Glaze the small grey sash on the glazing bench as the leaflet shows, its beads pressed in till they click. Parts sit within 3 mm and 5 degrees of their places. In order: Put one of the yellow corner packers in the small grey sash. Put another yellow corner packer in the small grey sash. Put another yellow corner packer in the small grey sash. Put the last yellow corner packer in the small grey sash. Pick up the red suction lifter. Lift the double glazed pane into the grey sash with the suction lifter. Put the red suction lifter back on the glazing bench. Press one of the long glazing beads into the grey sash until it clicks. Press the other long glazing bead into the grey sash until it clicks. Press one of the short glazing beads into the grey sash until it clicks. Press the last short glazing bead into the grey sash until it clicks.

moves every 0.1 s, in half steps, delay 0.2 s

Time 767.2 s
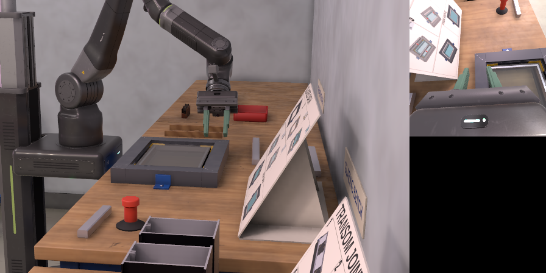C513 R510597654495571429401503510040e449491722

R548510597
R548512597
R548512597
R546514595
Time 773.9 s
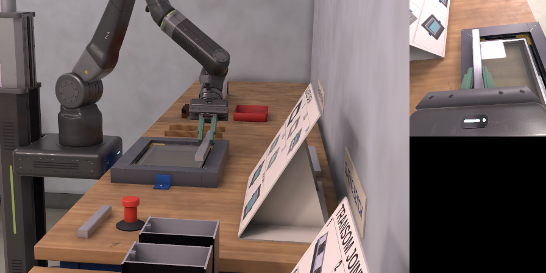C513 R502607673491572431401500512021e451491729

R500508493
R499506494496500500500
R500508500493500500500
R502512501
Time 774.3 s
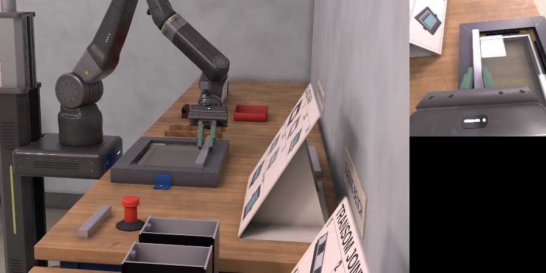C513 R502611672491573433401499512021e453492727

R499514502497500501500
R499516502
R499520502
hold
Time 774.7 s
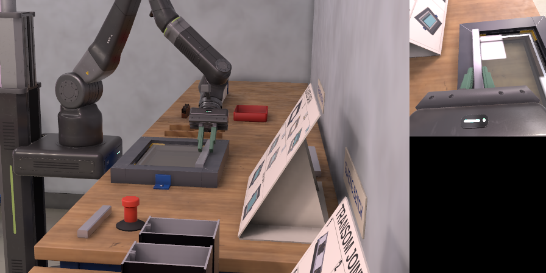C513 R502613673491570429401500512021e456494728

hold
hold
hold
R500510500
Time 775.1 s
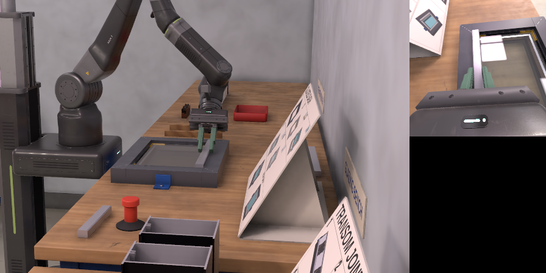C513 R502613673491569428401500512021e457494728

R500502500
R500498500
R500496500
R500494500
R500494500501500498515
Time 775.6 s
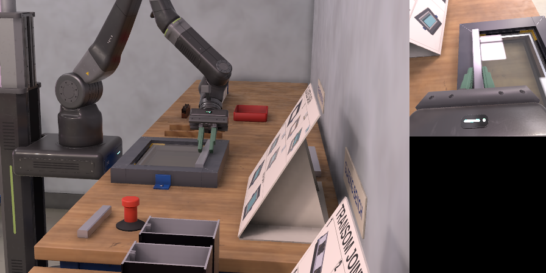C513 R502613673491570429401499512021e456494728

R500496500
hold
R499498502
hold
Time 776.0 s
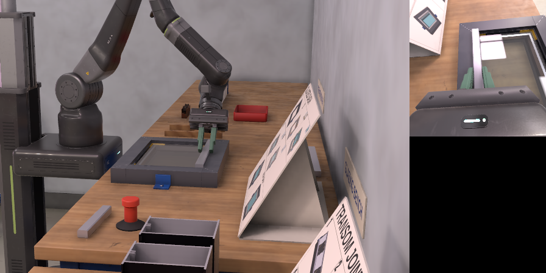C513 R502613673491571430401499513022e456494727

hold
hold
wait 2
R500478500
R503456502500500500540
